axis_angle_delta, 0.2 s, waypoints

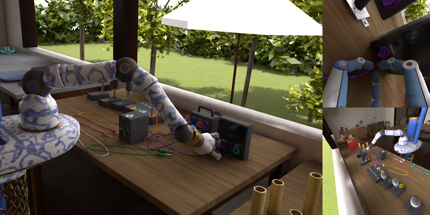R 641 -437 792, 86 -3 -51, 25 -85 46, 16, tips 0 -16 132, 14 8 133, -14 8 132. Base. Camera -415 -1159 1376, 67 68 -31, 72 -69 5

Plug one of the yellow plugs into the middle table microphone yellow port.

position: -1.0 0.0 1.5; gripper: 2.6; thumb: 0.0 -0.5 0.0; index: 0.5 0.3 0.0; middle: -0.5 0.3 0.0
base: 0.0 0.0 0.0
